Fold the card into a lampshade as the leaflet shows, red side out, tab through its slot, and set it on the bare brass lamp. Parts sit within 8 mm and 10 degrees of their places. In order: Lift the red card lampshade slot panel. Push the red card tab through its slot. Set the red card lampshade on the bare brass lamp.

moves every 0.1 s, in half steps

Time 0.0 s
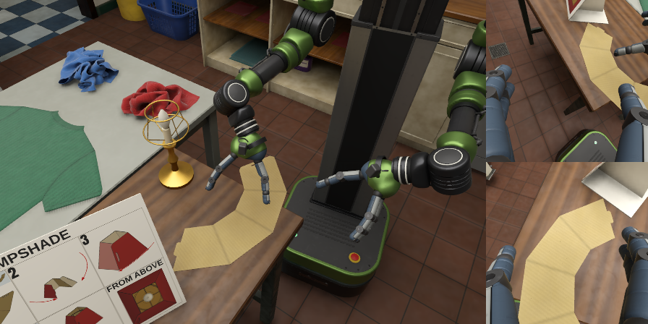C547 R495677391477574436403490522126t500425646i512574647m488574647e547618495 L553666370427563473460493591126t500575645i512426647m488426647e643618444

R502498502 L502498502
R502504502 L502504502
R502516502e500518500 L502516502e500518500
R500536502e500536500 L500536502e500536498
R500554500e498552498 L500554500e498552498
R500566500e498558498 L500566500e498558498
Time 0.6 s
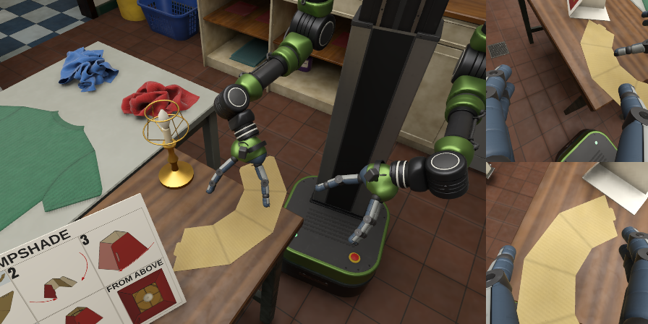C547 R495682391477574436403490522126t500425646i512574647m488574647e547622494 L553670371427563473460493591126t500575645i512426647m488426647e643622444

R500566500e498558498 L502566500e498558498
R502560502e500558500 L502560502e500558500
R502556502e500558500 L502558502e500558500
R502550502e500558500 L502552502e500558500
R502538502e502552502 L500538502e500552502
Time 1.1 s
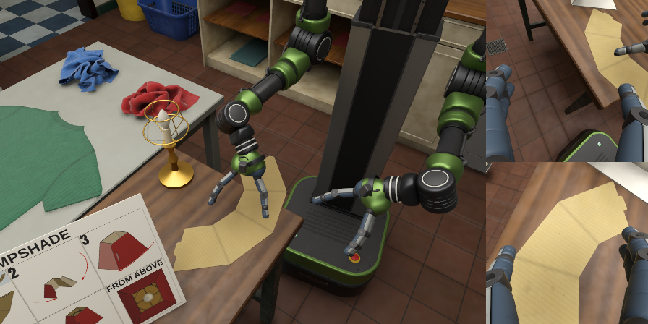C547 R495694391477574436403490522126t500425646i512574647m488574647e546634494 L553683370427563473460493591126t500575645i512426647m488426647e643634444

hold
hold
L502502502
hold
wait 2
R500496502504502502500t500503500i500497500m500497500 L500500498496502502500t500497500i500504500m500504500
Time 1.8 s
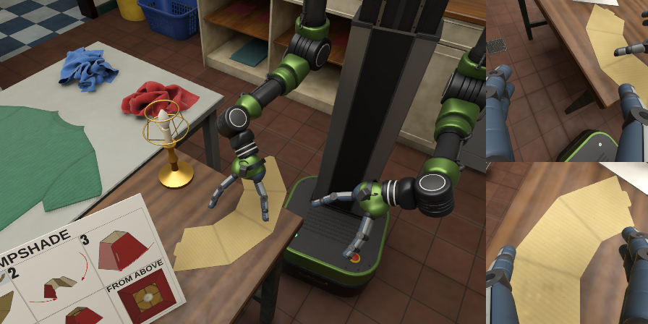C547 R495697391477574436403490522126t500425646i512574647m488574647e547638495 L553685370427563473460493591126t500575645i512426647m488426647e643638444

R500492502508504506500t500511500i500489500m500489500 L498500492490506501500t500488500i500512500m500512500
R502486504513506511500t500512500i500488500m500488500 L495500486482512503500t500488500i500512500m500512500
R504482506519506515500t500511499i500489499m500489499 L493498480474516502500t500489500i500511500m500511500
R510474509523510521500t500510499i500490499m500490499 L491498475468520504500t500489500i500511500m500511500
R515468511527512526500t500511500i500489500m500489500 L490498473464524506500t500489500i500511500m500511500
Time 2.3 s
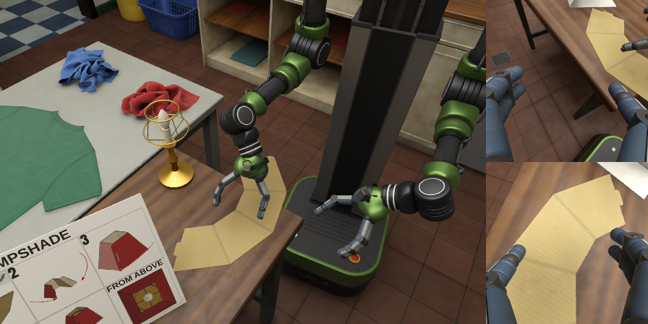C547 R495695392470577444405480524102t500440645i512559647m488559647e547638496 L552685367424558471467503594102t500561646i512441647m488441647e641638442

R525462514528514528500t500512500i500488500m500488500 L488498471462526506500t500489500i500511500m500511500
R535460516528514528500t500513500i500487500m500487500 L488498469459528508500t500489500i500511500m500511500
R545460523528516528500t500512500i500488500m500488500 L488498471459528508500t500489500i500511500m500511500
R554464529528516528500t500512500i500488500m500488500 L488496471457528507500t500489500i500511500m500511500
R562470536528516528500t500512500i500488500m500488500 L488496473457528507500t500489500i500511500m500511500
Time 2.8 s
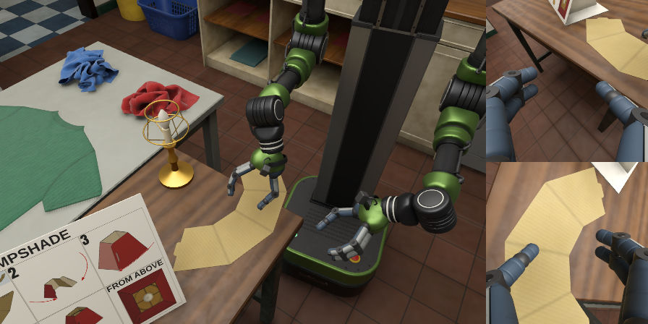C547 R502688396451579464413458527067t500457645i512541647m488541647e547637501 L549685361416546472483528595069t500544646i512458647m488458647e638638436

R568476540528516528500t500512500i500488500m500488500 L488496473457528507500t500489500i500512500m500512500
R571486546528518528500t500512500i500488500m500488500 L487496475459528508500t500488500i500511500m500511500
R571496550526518528500t500502500i500499500m500499500 L487496475459528508500t500494499i500505499m500505499
R571506554526518530500t500507498i500495499m500495499 L489496475459528508500i500503500m500503500
R569516556526518530500t500503500i500497500m500497500 L490496473459528508500t500495499i500504499m500504499
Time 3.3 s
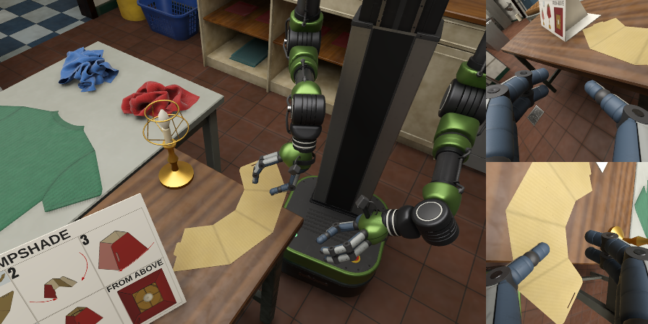C547 R515685405433573485426438526044t500469645i512530647m488530647e543637504 L546684356409534477498553585045t500531645i512470646m488470646e635637429

R565526556526518532500t500505500i500495500m500495500 L489496475459528508500t500488497i500510498m500510498
R559534556524518532500t500503501i500496501m500496501 L487496475459528508500t500497500i500502500m500502500
R555540555524518532500t500506499i500495499m500495499 L489496475459528508500t500502501
R551546553522518531500t500514495i500489497m500489497 L489494475459528508500
R547550551522516533500t500500501i500499500m500499500 L489496475459528508500
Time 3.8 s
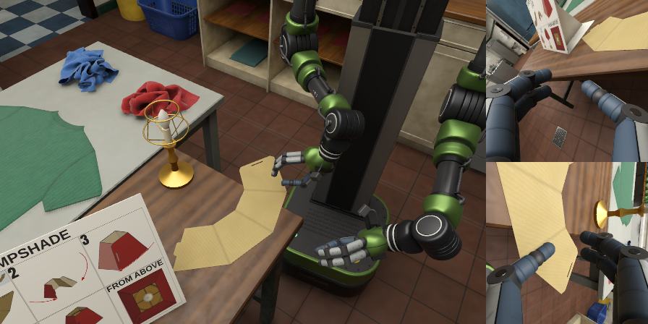C547 R525691415420559503443421522030t500476645i512524646m488524646e539637500 L544683352404525486509572569037t500527645i512473646m488473646e632635422

R541554551520516533500t500496501 L489494475459528508500
R537556548520516535500 L489494475459528508500
R531558546520516535500 L489494475457526507500
R527556544518516535500 L490494473457526507500
R523556543518516535500 L492494473457526507500
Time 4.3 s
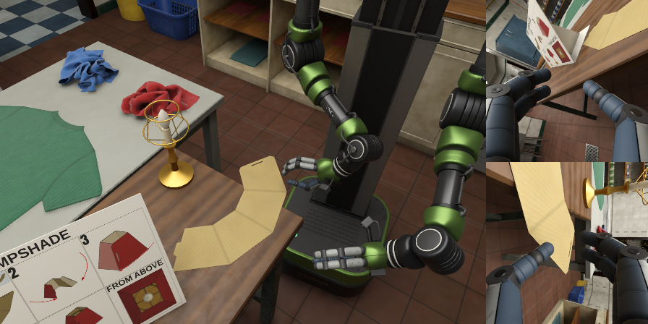C547 R533702426408535521468406514031t500475645i512523647m488523647e542638490 L541682346401517500515590541039t500529646i512473646m488472646e629632414

R517552543518516535500 L492492473459528508500
R513550543518516533500 L492492473460528506500
R508542541516516531500 L491492475462526506500
R504534538514516527500 L491494477466522504500
R500524532513514521500 L495494484472518504500
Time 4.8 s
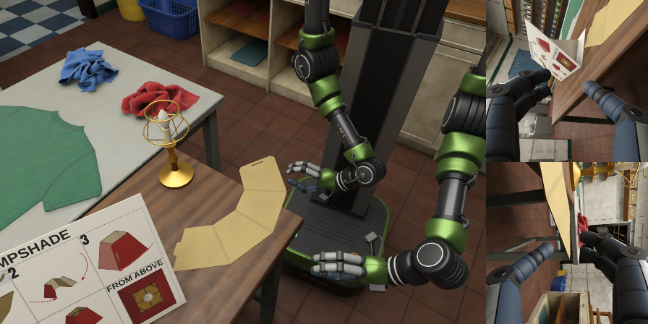C547 R535711434406510533491401505032t500475645i512524647m488524647e550637476 L540681341402514514516598513039t500529646i512472646m488472646e626629406

R498516526509510517500 L495494488478514503500
R499508518507508510500 L496496492484510501500
R499504514 L498496494490506501500
R500502508504504504500 L498498498
R500502506502502502500
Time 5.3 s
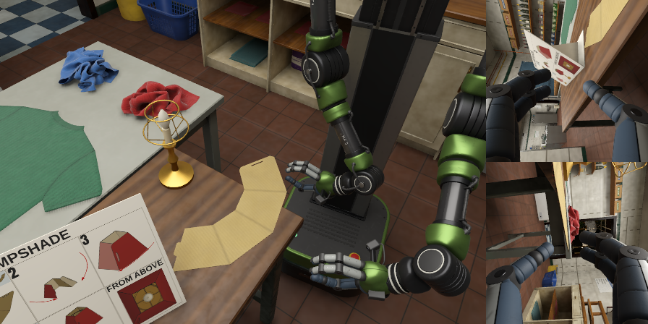C547 R535713437408500538500400500032t500475645i512524647m488524647e554635469 L539681339403514519515599501039t500529646i512472646m488472646e624627403

L500498502498500500500
hold
R500498502
hold
hold
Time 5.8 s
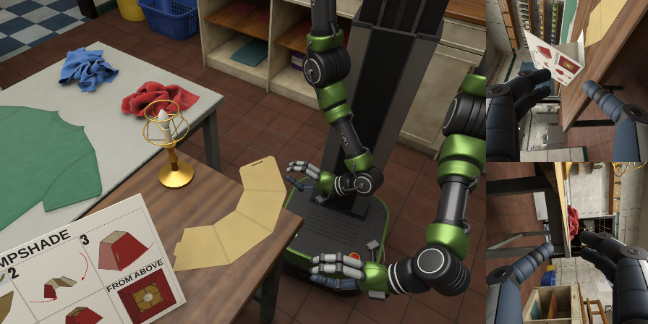C547 R535713437408500539500400500032t500475645i512524647m488524647e555635468 L539681339403514519515599500039t500529646i512472646m488472646e624627403

hold
hold
L500498504
R500500504
hold
L500498504
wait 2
R492498506
R483498509t500503500i500496500m500496500
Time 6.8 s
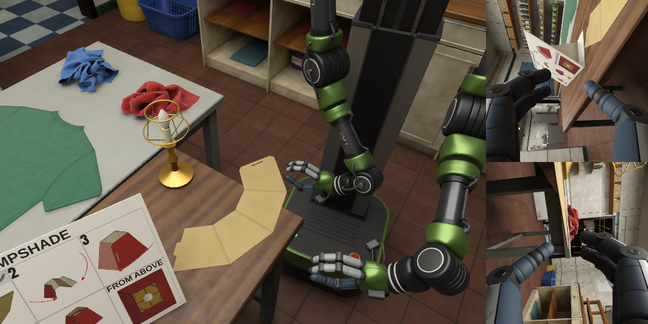C547 R534713438408500539500400500032t500475645i512524647m488524647e554635469 L539681339403514519515599500039t500529646i512472646m488472646e624627404

R467498516t500504500i500495500m500495500
R455500521t500504500i500495500m500495500
R444500527t500504500i500495500m500495500
R440500528t500504500i500495500m500495500
R448498525t500504500i500495500m500495500
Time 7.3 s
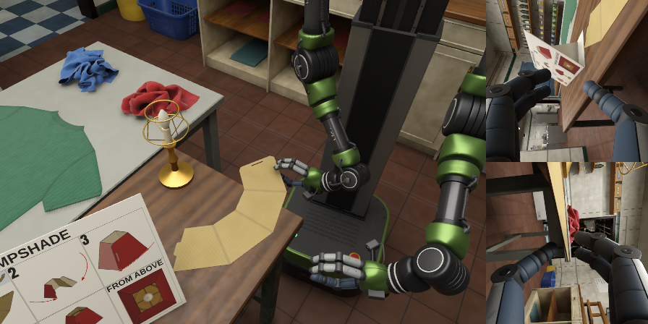C547 R525713442408500539500400500019t500481645i512516647m488516647e549637476 L539681339403514519515599500039t500529646i512472646m488472646e624627404

R463498520t500504500i500495500m500495500
R477498513t500504500i500495500m500495500
Rt500504500i500495500m500495500
Rt500504500i500495500m500495500
Rt500504500i500495500m500495500
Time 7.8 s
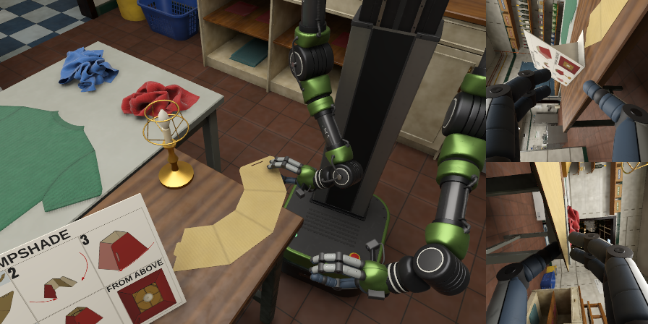C547 R521713444408500539500400500007t500486645i512510647m488510647e546638480 L539681339403514519515599500039t500529646i512472646m488472646e624627404

Rt500504500i500495500m500495500
Rt500504501i500495500m500495500
Rt500504501
R502498502t500501500i500499500m500499500
R504490504498496500500t500508496i500493497m500493497
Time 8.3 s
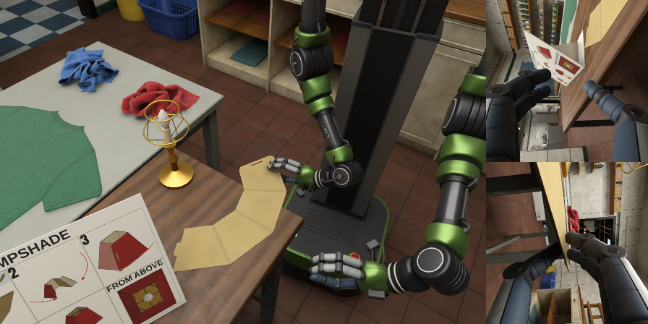C547 R521713444408500539500400500000t500490646i512506647m488506647e546638480 L539680339403514519515599500039t500529646i512472646m488472646e624627404

R508480506498492500500t500516491i500487493m500487493
R513464513496482500500t500521487i500483490m500483490
R519450519494474500500t500519489i500484491
R526436528492464502500t500519489i500483491m500483491
R532426534490458501500t500519490
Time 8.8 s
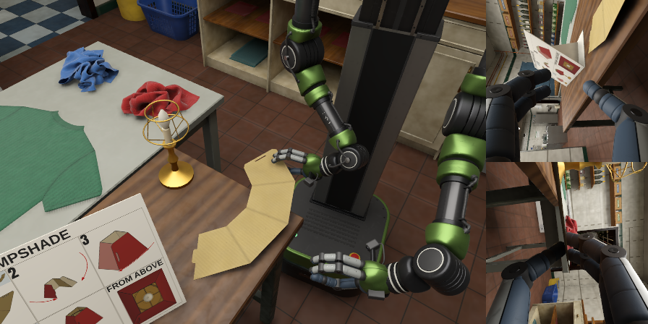C547 R525705446403501524499400503000t500492644i512504646m488505646e541638491 L539680339403514519515599500039t500529646i512472646m488472646e624627404

R532418534488454501500i500484492 L500498502500500502500
R528412532488452501500
R511414517488452501500
R492418500490454503500
R473432482492460504500 L502498502
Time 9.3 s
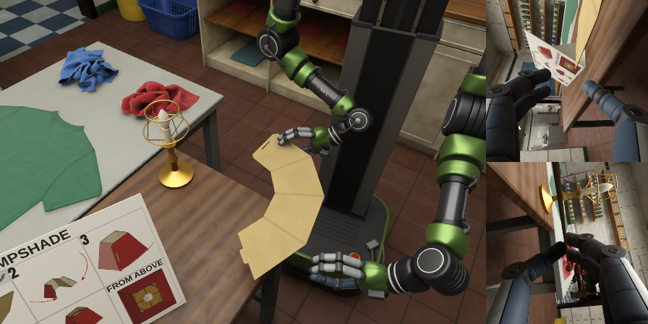C547 R527689449400502492497401511000t500492644i512504646m488505646e524635505 L539680339403514519514599500039t500529646i512472646m488472646e624627403

R462446472492468504500
R462464472494476502500
R467476476496484502500
R481486485
hold
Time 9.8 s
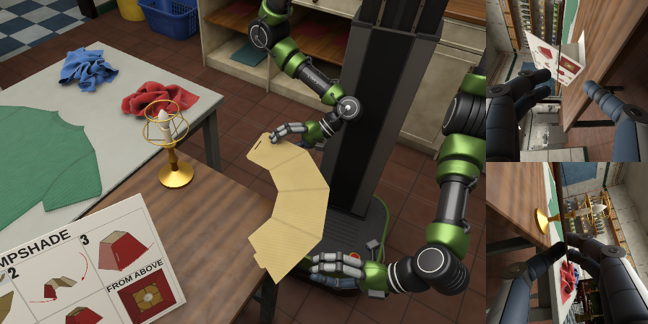C547 R521683444402501479496401513000t500492644i512504646m488505646e517632512 L539680339403514519514599500039t500529646i512472646m488472646e624627403

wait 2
R500500502
R500500502
L500498502
L496494502500500502500
L490490503498502504500
L480484505498502506500
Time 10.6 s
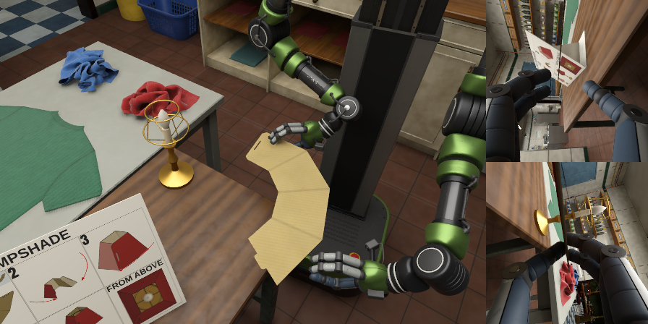C547 R521683443402501479496401513000t500492644i512504646m488505646e517632513 L538680339403513519513599500039t500529646i512472646m488472646e624627403

L470482506496502506500t500496500i500504500m500504500
L461482508t500495500i500505500m500505500
L455486509498500504500t500495500
L453492511t500495500i500505500m500505500
L453498511t500495500i500505500m500505500
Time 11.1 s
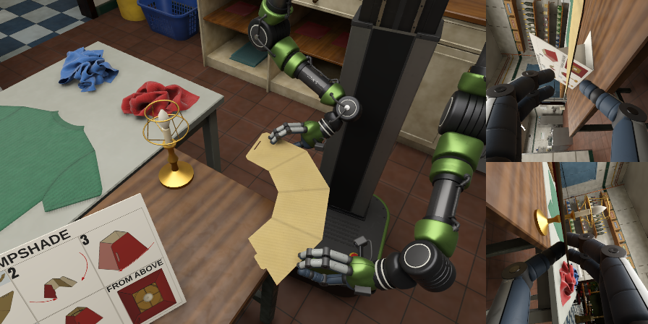C547 R521683443402501479496401513000t500492644i512504646m488505646e517632513 L531677341403510520510599498029t500524646i512477646m488477646e621626403

L453502511t500495500i500505500m500505500
L457504511t500495500i500505500m500505500
L465502508t500495500i500505500m500505500
L476500507t500495500i500505500m500505500
L486500505t500495500i500505500m500505500
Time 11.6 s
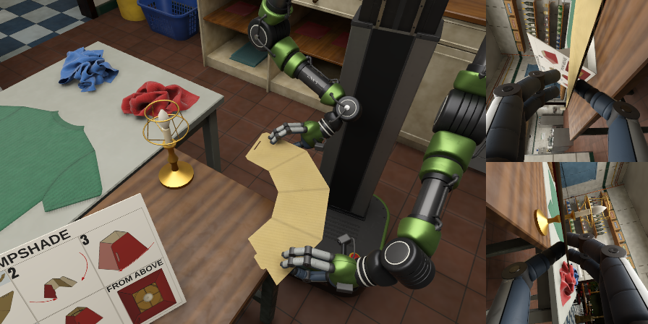C547 R521683443402501479496401513000t500492644i512504646m488505646e517632513 L523678342402510520510599498015t500516646i512484647m488484647e617624401

L494498504498500500500t500495500i500505500m500505500
R498496504504498502500 L500494506494500502500t500495500i500505500m500505500
R494492506508496502500 L506488506488498503500t500495500i500505500m500505500
R489488509516492505500 L511482513480496507500t500495500i500505500m500505500
R485482513524488507500 L515474517471496508500t500495500i500505500m500505500
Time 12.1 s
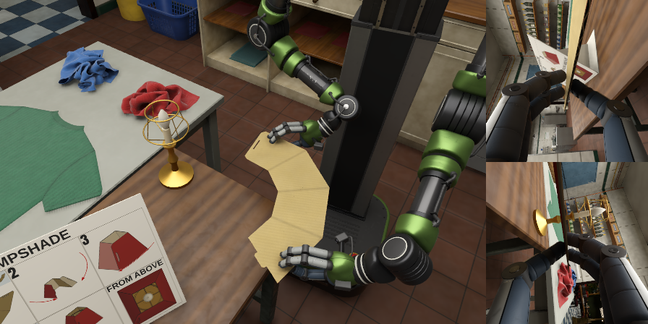C547 R520682444403500477497400510000t500492644i512504646m488505646e516631514 L523677343402510518509599493001t500509646i512491647m488491647e618626404

R481476513529484510500 L521464521463494512500t500499500i500501500m500501500
R479472511533480512500 L525458524457494511500t500492496i500506497m500506497
R478470507537478514500 L529454526453494513500t500484491i500512494m500511494
R480468503537478516500 L530454526451496513500t500479487i500516491m500516491
R482468497537478518500 L534452528451496511500m500515492
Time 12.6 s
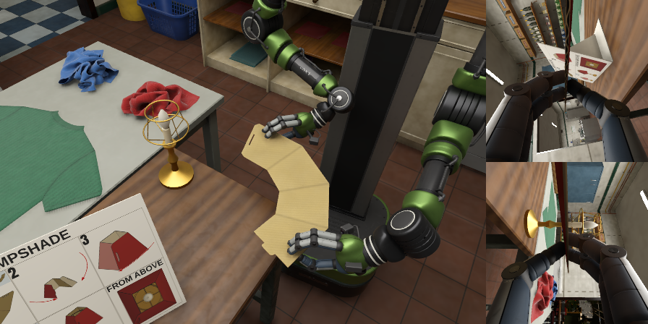C547 R516677445406499465505401487000t500492644i512504646m488504646e512628519 L527669347401507513502594466000t500506644i512493646m488494646e627633418

R486468493537476518500 L534454528449496509500t500481489i500516492m500515493
R489468487537476518500 L534454530449498509500
R491468483537474520500i500482491 L534456532449498507500i500517492
R493468480537474520500 L534456534449500507500
R495470478537474522500 L534458534450500505500
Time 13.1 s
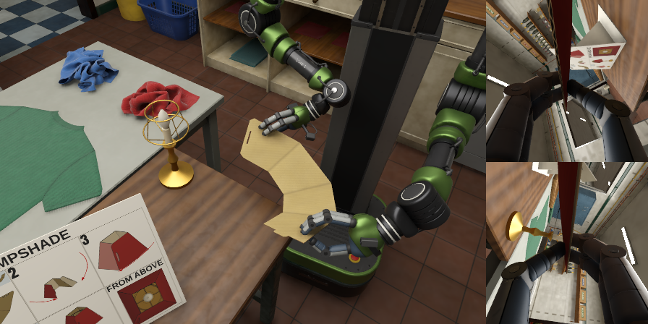C547 R513671442414499449521409466000t500492644i512505647m488504646e510626523 L533661353401506509499577437000t500506644i512493646m488494645e635637432

R500470472535474522500 L534458536448502503500
R500470470535472524500 L534460536448504501500
R502470466533472524500 L532462538448504501500
R504470464533472524500 L530464540450506499500
R508470460532470526500i500480489m500485492 L528466542450506497500
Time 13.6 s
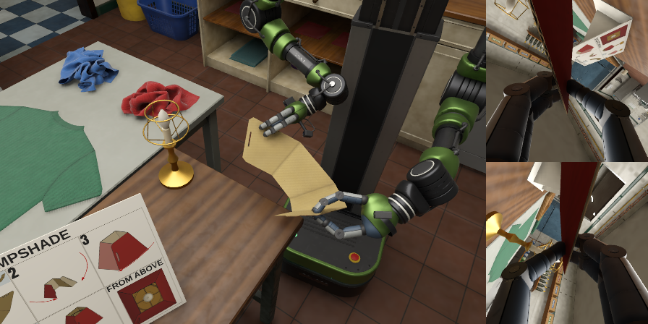C547 R513665435425500434542423452000t500492644i512506647m488503646e511624527 L539654360401508509497551414000t500506644i512492646m488494645e642638442

R511470459532470526500 L525468544450506495500
R511472459532470528500 L521472543450508495500
R511474457530470528500 L519474545450508493500
R513474457530468528500 L515476547450510491500t500482490i500519490
R515474455528468528500 L513478547451510489500
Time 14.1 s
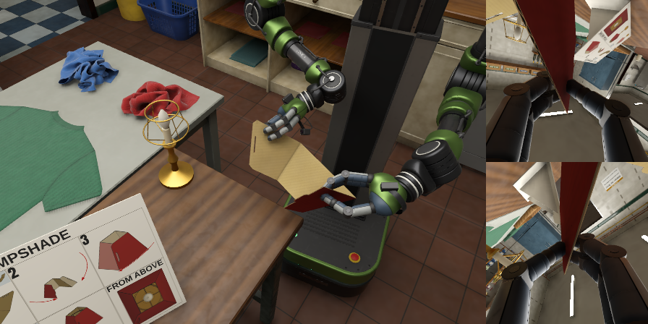C547 R515660427438503422562441448000t500492644i512506647m488503646e514624530 L543649367402515510494524403000t500506644i512492646m488494645e648638451

R517474455528468530500 L511480549451510487500
R517476455526468530500 L507482553451508487500
R517476455524466532500 L503486554451508485500
R517478457524466532500 L499490554453508483500
R517478459522466531500 L495492556453508481500
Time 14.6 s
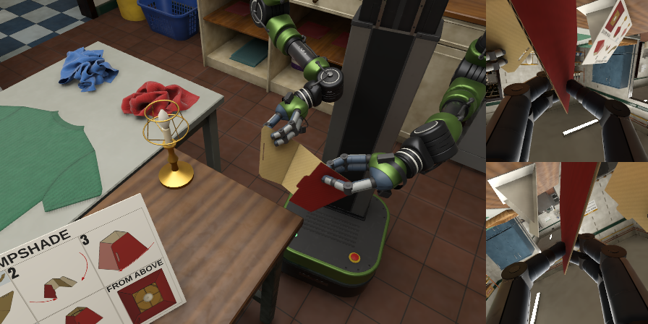C547 R519655417457508410584466457000t500492644i512506647m488503646e518624533 L544646378404529508488488401000t500506644i512492646m488494646e654636458

R516480461522466531500 L491494558453508481500
R516482465520466531500t500518491i500479488m500486493 L484498559455510479500
R516482469520466531500 L480500559455510479500
R514484473518466531500 L479502557459510480500
R509486479516470529500 L479504553463510480500
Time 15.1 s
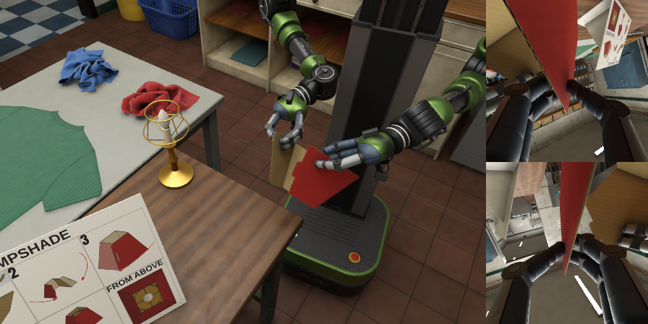C547 R522652410476514404596490474000t500492644i512505647m488503646e525623538 L542646389410543502479462410000t500506644i512492646m488494646e661635459

R507490484513476523500 L479502543471508482500
R505494490509482517500 L484502533479506487500
R502496494505486512500 L487502523487504491500
R502498496504490508500 L491500515490504493500
L495500510
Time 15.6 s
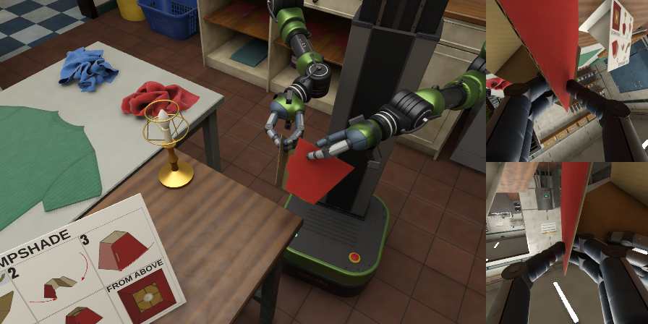C547 R523651407487518403599503487000t500492644i512505647m488503646e531621542 L538647395414552499472451417000t500506644i512492646m488494646e663635457

hold
hold
hold
R502500498502500502500 L500498502
R504500498502498504500
R506500498502498506500 L500500502t500483491i500519490
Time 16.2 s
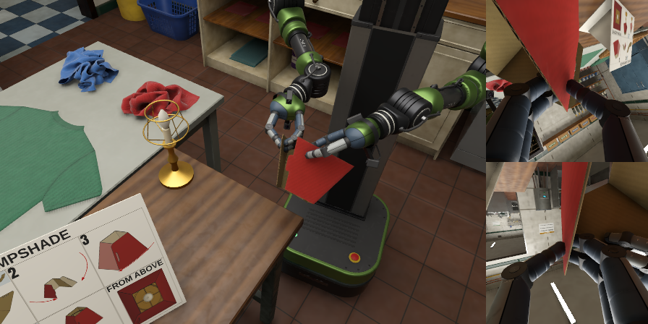C547 R523650407488518402599504488000t500492644i512505647m488503646e531621542 L538647395415553499471451418000t500506644i512493646m488494646e663635457

R508500498502496508500 L502500502498502500500
R510500499503496510500
R510498497503494512500i500478487m500487494
R512500497503494514500
R512500497503494514500
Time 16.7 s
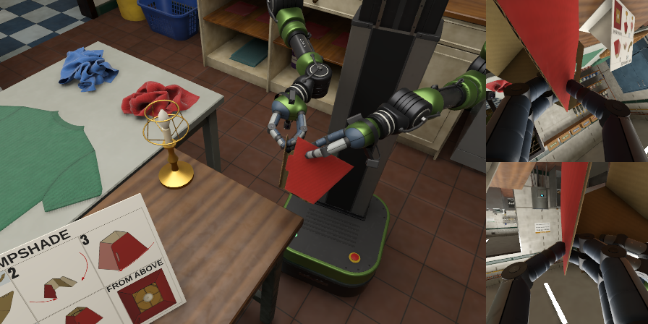C547 R525650407490519402599511491000t500492644i512505647m488503646e530621541 L538647396415553499470450419000t500506644i512493646m488494646e663635457

R514500497503494514500
R514500497503494514500
R516504499503492518500 L504500502498502500500
R518506501503490520500 L506502502498504500500
R518508503503490522500 L508504502496506500500
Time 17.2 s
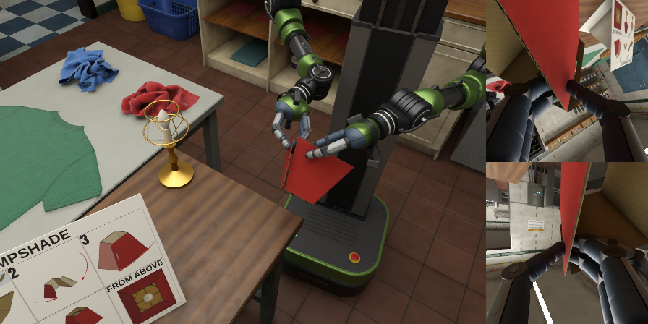C547 R528651406492520402598521496000t500492644i512505647m488503646e528621541 L538647396415553499469450419000t500506644i512493646m488494646e663635457

R518508503503490520500 L508504502496506502500
R514506503501492516500
L504500502
hold
hold
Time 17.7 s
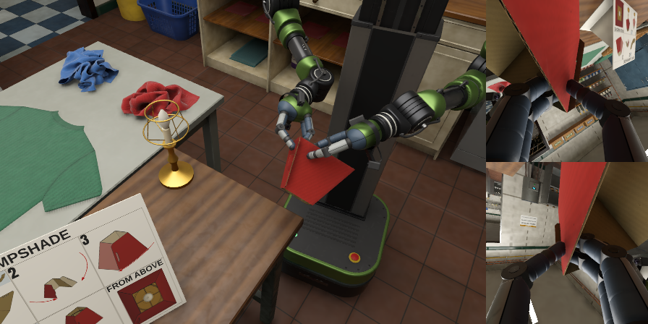C547 R530652407495519402595530501000t500492644i512506647m488503646e527621541 L539648396415552500468448421000t500506644i512493646m488494646e664634458

hold
Rt500514493i500482490m500491496
Rt500505498i500494497m500497499
Rt500499500i500501500m500501500
Rt500498500i500502500m500502500
Rt500497500i500503500m500503500
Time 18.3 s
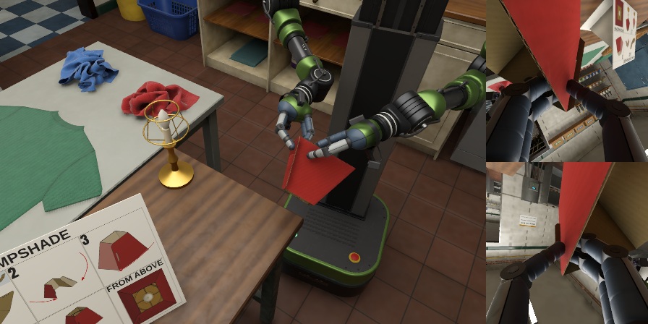C547 R530652407495520402595531501000t500490645i512508648m488504646e527621541 L539648396415552500468448421000t500506644i512493646m488494646e664634458

Rt500496500i500503500m500504500
Rt500493500i500508499m500509500
Rt500495500i500506499m500509500
Rt500498501m500507501 L502500500
Rm500504501
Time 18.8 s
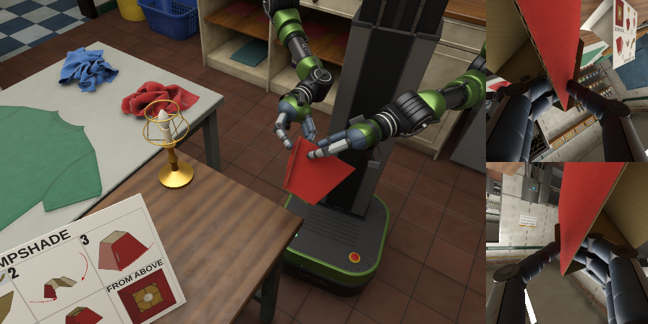C547 R530652407495520402595531501013t500483645i512515646m488513646e527621541 L539648396415552501468448421000t500506644i512493646m488494646e664634458

Rt500495501i500506500m500507501
R502500506t500487500i500514500m500515500
R501498512t500479500i500521500m500522500 Lt500484492i500519490m500516492
R502494526t500474500i500525500m500527500
R502492538t500472500i500528500m500529500
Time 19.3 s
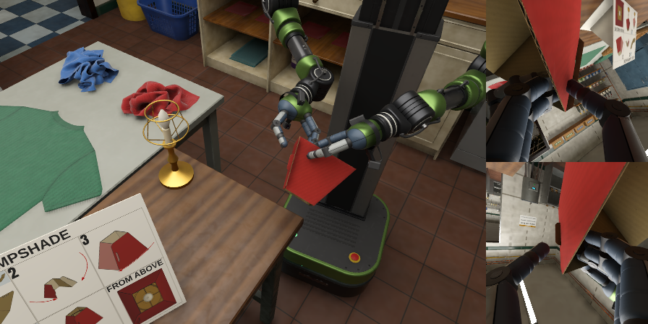C547 R530652408495520402595531502051t500465646i512533647m488533647e526620542 L539648396415552501468448421000t500506644i512493646m488494646e664634458

R503488550t500472500i500528500m500528500 L500498500
R503484554500500498500t500479500i500526500m500525500 L498496498502500498500
R501478554500500496500t500484499m500516499 L493488490508498496500
R499472548500498494500 L487480479516498495500
R498462538501496490500m500503499 L478468465528496496500
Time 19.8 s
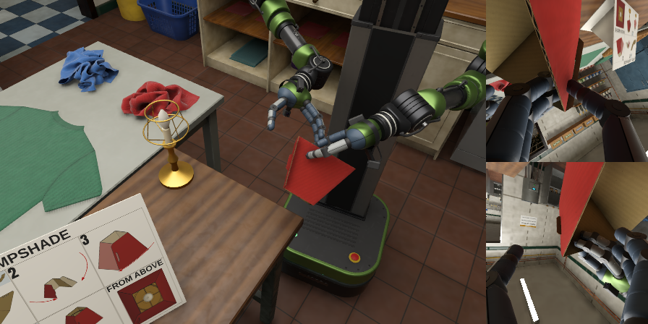C547 R530648418496520402596529502115t500434646i512566647m488566647e514614546 L538647395415553502467451419000t500506644i512494646m488494646e662635457

R496454528501494488500t500498500 L471458452536496494500
R497450518503494486500 L465452444545494493500
R497450512501492486500 L462450440549494491500
R500454508501492486500 L462450438551494489500
R504458504499492486500 L462450440551494489500
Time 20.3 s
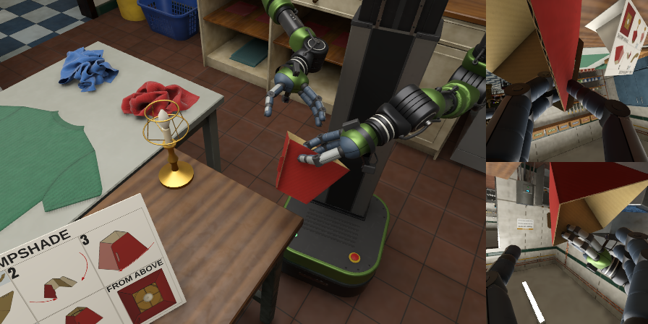C547 R530640422502521402598521506118t500432646i512567647m488567646e517607555 L531638385418555515469478408000t500506644i512494646m488494646e645638446

R506464500499494486500 L462452440551494489500
R506470496499494488500 L461454442551494489500
R506478492501494488500 L461458442551494489500
R507484490501494490500 L463460444551494489500
R509490489501494490500 L463460448551494489500
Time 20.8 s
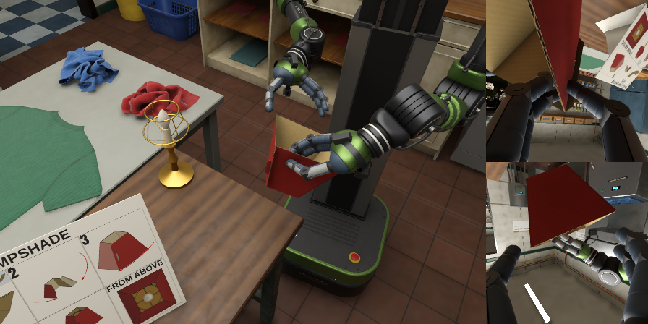C547 R530634421508521403599512510118t500432646i512567647m488567646e529605560 L523630374421553531472513405000t500506644i512494646m488494646e628636429

R507494484499496490500 L465462450551494489500
R507500480499496490500 L465464452551494489500
R505504476499498490500 L465466454551494489500
R504510474501498490500 L467468456551494489500
R502514472501498490500 L466468458551494491500
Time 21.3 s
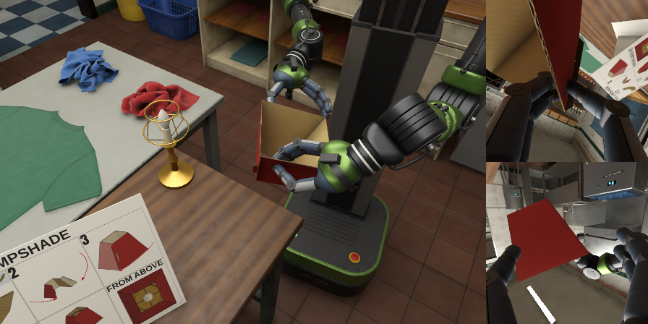C547 R531634417511520403599505512118t500432646i512567647m488567646e537608558 L516623364423545545478547414000t500506644i512494646m488494646e615628412

R502518468501498490500 L468470462551494491500
R502520464501498488500 L470470464551494489500
R500520462501498488500 L470472468551494489500
R499522458501498486500 L470472470551494489500
R497522456501500486500 L470472474551494489500
